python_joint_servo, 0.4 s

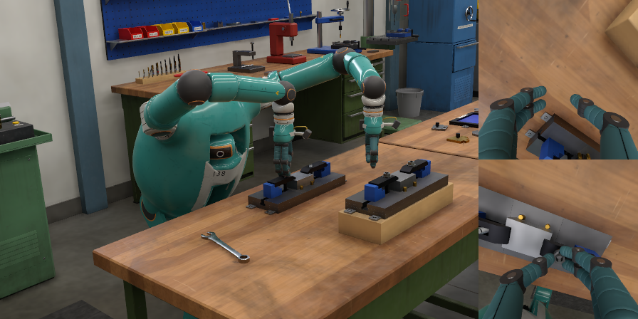R joints 137 51 -93 110 112 -77 151, 427 -35 94, 0 -1 -100, 38 -92 1, 8, tips 0 -14 146, 12 10 147, -12 13 147. L joints 131 70 -102 91 -69 80 -10, 560 235 80, 0 0 -100, 59 -81 0, 36, tips 0 27 146, 12 -26 147, -12 -26 147. Torso joints 384. Base. Camera 1601 -1388 665, -68 67 -28, 71 70 -5
right.servo_j([2.397, 0.891, -1.631, 1.927, 1.951, -1.349, 2.637])
right.gripper.move(0.008)
right.move_thumb(0.000, -0.014, 0.146)
right.move_index(0.012, 0.010, 0.147)
right.move_middle(-0.012, 0.013, 0.147)
left.servo_j([2.281, 1.213, -1.775, 1.580, -1.212, 1.392, -0.172])
left.gripper.move(0.036)
left.move_thumb(0.000, 0.027, 0.146)
left.move_index(0.012, -0.026, 0.147)
left.move_middle(-0.012, -0.026, 0.147)
torso.move(0.384)
base.move(0.000, 0.000, 0.000)

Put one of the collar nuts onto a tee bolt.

right.servo_j([2.391, 0.899, -1.619, 1.935, 1.946, -1.353, 2.452])
right.gripper.move(0.013)
right.move_thumb(0.000, -0.017, 0.146)
right.move_index(0.012, 0.014, 0.147)
right.move_middle(-0.012, 0.016, 0.147)
left.servo_j([2.283, 1.214, -1.775, 1.580, -1.212, 1.393, -0.172])
left.move_thumb(0.000, 0.028, 0.145)
left.move_index(0.012, -0.027, 0.146)
